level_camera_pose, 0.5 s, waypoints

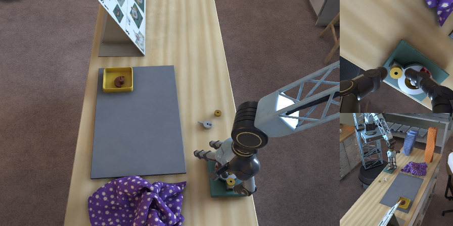R 194 882 426, 0 100 0, -58 0 82, 31, tips 0 -29 176, 30 122 160, 0 26 178, -30 121 160. Camera 952, 1 80 60, 100 -2 0
R548720356500600500442500582031t500500500i500500500m500500500r500500500

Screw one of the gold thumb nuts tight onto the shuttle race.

R548720356500600500400500502031i500502498r500503497
